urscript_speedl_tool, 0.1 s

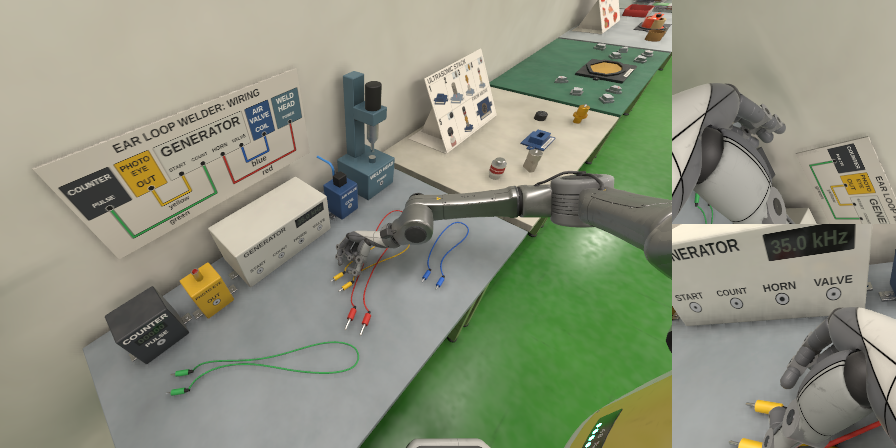R -27 672 492, -53 72 -45, -58 8 81, 9, tips 17 32 122, 18 69 124, 7 47 80, -10 43 72. L -373 229 36, 11 14 98, 90 -44 -4, 104, tips 9 10 133, 25 -112 135, 6 -113 135, -11 -113 131. Base. Camera 704, -5 71 70, 100 7 0

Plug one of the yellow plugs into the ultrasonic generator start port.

speedl(in_tool([-0.016, -0.002, 0.057, 0.06, 0.00, 0.06]), a=5) # right
rq_move(232) # right
set_thumb([0.000, 0.000, 0.000]) # right
set_index([0.000, 0.000, 0.000]) # right
set_middle([0.000, 0.000, 0.000]) # right
set_ring([0.000, 0.000, 0.000]) # right
speedl(in_tool([0.000, 0.000, 0.000, 0.00, 0.00, 0.00]), a=5) # left
rq_move(0) # left
set_thumb([0.000, 0.000, 0.000]) # left
set_index([0.000, 0.000, 0.000]) # left
set_middle([0.000, 0.000, 0.000]) # left
set_ring([0.000, 0.000, 0.000]) # left
set_base([0.000, 0.000, 0.00])
